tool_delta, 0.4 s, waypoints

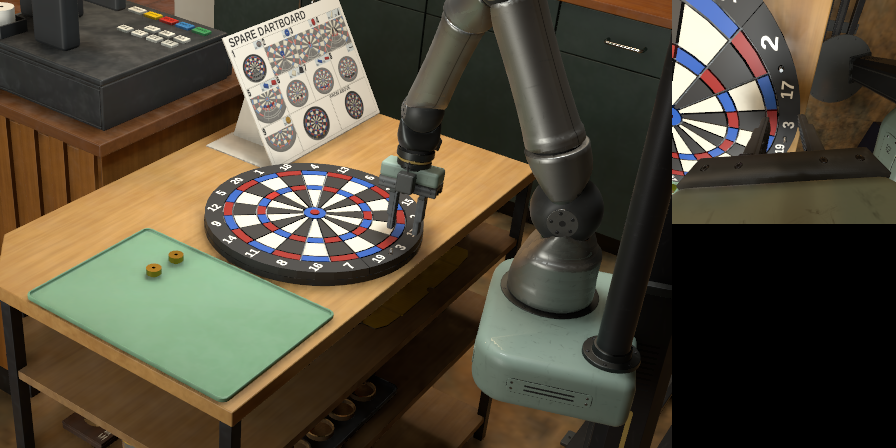R 195 965 1674, -6 99 -13, 92 0 -39, 39. Base. Camera 1029, 3 50 86, 100 -7 0

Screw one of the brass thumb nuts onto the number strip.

R451431496494503453497 B500500500
